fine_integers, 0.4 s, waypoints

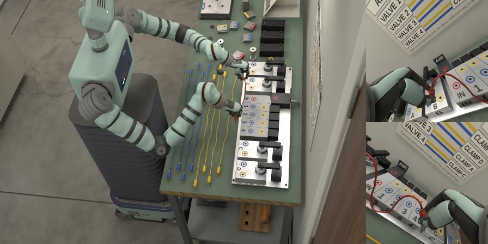R 537 -53 141, 7 11 -99, 99 -13 5, 3, tips 11 27 104, 13 50 106, 6 37 56. L 554 158 140, 16 -8 -98, -95 -30 -13, 4, tips 11 -27 105, 13 -48 106, 5 -38 53. Base. Camera 687 -1132 1615, -20 56 -80, 98 16 -13
53691,-5320,14074,-23259,-20419,-1903,328,1137,2750,10441,1316,4959,10559,555,3717,5557,55370,15803,13965,-24940,18437,-2696,357,1085,-2686,10489,1331,-4785,10564,529,-3821,5296,0,0,0

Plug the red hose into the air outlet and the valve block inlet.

56380,2116,15115,-21595,-18658,-4977,0,1242,3864,10138,1538,3828,10164,558,3821,5277,61348,14505,14894,-26751,18185,-6667,0,1392,-4078,10077,1534,-3595,10136,527,-3817,5278,-6,-1,0
